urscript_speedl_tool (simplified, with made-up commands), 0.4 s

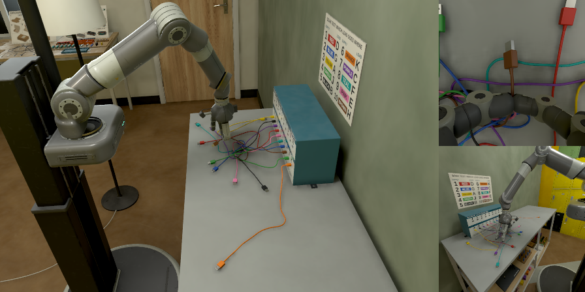R -23 831 1317, 1 100 4, -22 -3 97, 0, tips 0 -9 158, 30 94 176, 0 9 161, -30 94 176. Base. Camera 893, -3 55 83, 100 5 0

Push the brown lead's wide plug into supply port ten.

speedl(in_tool([0.077, 0.002, 0.080, -0.02, 0.33, 0.22]), a=5)
rq_move(255)
set_thumb([0.000, 0.000, 0.000])
set_index([0.000, 0.000, 0.000])
set_middle([0.000, 0.000, 0.000])
set_ring([0.000, 0.000, 0.000])
set_base([0.000, 0.000, 0.000])
